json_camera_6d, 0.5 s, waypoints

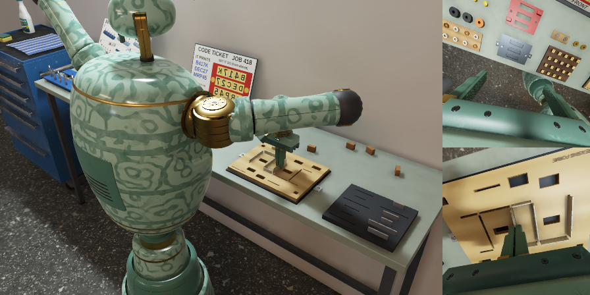R 201 52 1340, 3 84 54, -75 -33 57, 1. L -341 -410 1514, 4 84 54, 83 28 -49, 110. Base. Camera 1692, -3 -84 -54
{"right": {"position": [0.201, 0.052, 1.340], "rotation": [-0.660, 0.422, -0.622, -0.751, -0.335, 0.570], "gripper": 0.001}, "left": {"position": [-0.341, -0.410, 1.514], "rotation": [0.559, -0.463, 0.688, 0.828, 0.276, -0.488], "gripper": 0.110}, "base": [0.000, 0.000, 0.000]}

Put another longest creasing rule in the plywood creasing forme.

{"right": {"position": [0.202, 0.061, 1.345], "rotation": [-0.660, 0.422, -0.621, -0.750, -0.335, 0.570], "gripper": 0.000}, "left": {"position": [-0.340, -0.410, 1.514], "rotation": [0.559, -0.463, 0.688, 0.828, 0.276, -0.488], "gripper": 0.110}, "base": [0.000, 0.000, 0.001]}
